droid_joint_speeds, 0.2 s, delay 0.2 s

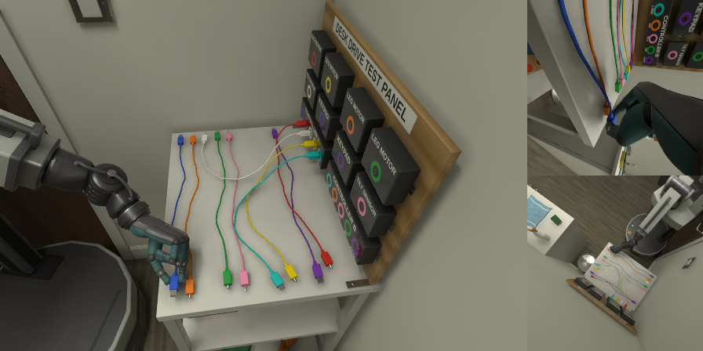R joints -10 56 10 -83 -32 40, 595 -34 33, 22 -74 -64, 95 30 -2, 0, tips 15 37 121, 16 64 122, 7 32 74, -8 29 67, -17 31 58. Torso joints 710. Base. Camera 803 -301 644, -7 69 -72, 99 13 2

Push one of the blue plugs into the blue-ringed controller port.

[-0.07, 0.39, 0.003, 0.73, 0.11, -1.06, 1.00, 0.000, 0.000, 0.000, 0.000, 0.000, 0.000, 0.000, 0.000, 0.000, 0.000, 0.000, 0.000, 0.000, 0.000, 0.000, 0.000, 0.000, 0.000, 0.00]
